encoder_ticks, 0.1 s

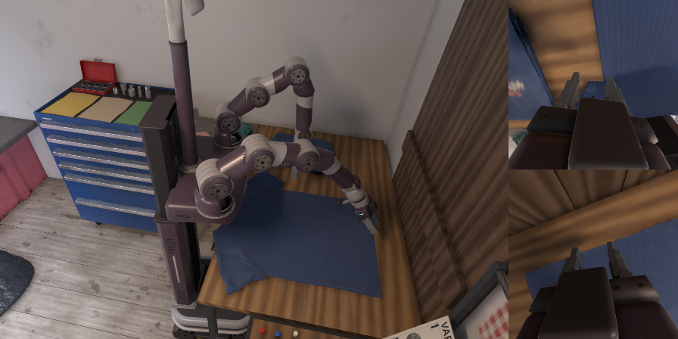R joints -20 60 31 44 -62 25 90, 673 -56 888, 58 -19 -79, -31 -95 0, 51. L joints 6 45 2 128 2 6 -37, 374 224 903, 0 0 -100, -48 -88 0, 51. Torso joints 773. Base. Camera 211 -939 1865, -3 77 -64, 100 6 3
1822,2734,2404,2548,1347,2335,3077,51,2121,2557,2066,3501,2075,2114,1626,51,773,0,0,2048

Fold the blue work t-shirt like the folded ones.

1823,2738,2401,2547,1350,2335,3074,51,2120,2559,2066,3499,2072,2115,1629,51,773,-9,-17,2116
